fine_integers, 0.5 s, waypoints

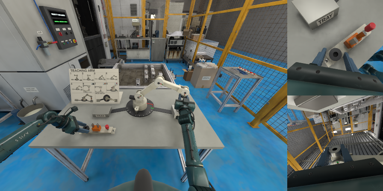R 660 -274 171, 97 -25 4, 25 97 2, 36. L 504 373 32, 34 -41 -85, -76 -65 1, 56. Base. Head 0 36. Camera 116 0 572, 81 0 -59, 0 -100 0
66034,-27369,17073,2032,15177,-1881,3573,50376,37255,3174,25542,-11745,7231,5573,0,0,0,-15,6285

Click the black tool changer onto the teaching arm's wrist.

66049,-27482,16976,2031,15179,-1878,5573,50384,37056,2973,25483,-11764,7179,466,4,-1,0,-9,6281
